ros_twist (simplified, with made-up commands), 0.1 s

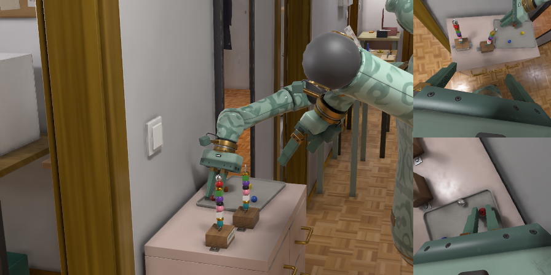R 611 -204 24, 20 43 -88, 91 -41 0, 17. L 375 40 223, 48 -30 -83, -53 -85 0, 110. Camera 362 1358 617, 16 -95 -26, -99 -16 -2

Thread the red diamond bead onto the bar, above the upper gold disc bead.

right_twist: {linear: {x: 0.000, y: 0.003, z: 0.094}, angular: {x: 0.00, y: 0.00, z: 0.00}}
right_gripper: {position: 0.012}
left_twist: {linear: {x: 0.000, y: 0.000, z: 0.000}, angular: {x: 0.00, y: 0.00, z: 0.00}}
left_gripper: {position: 0.110}
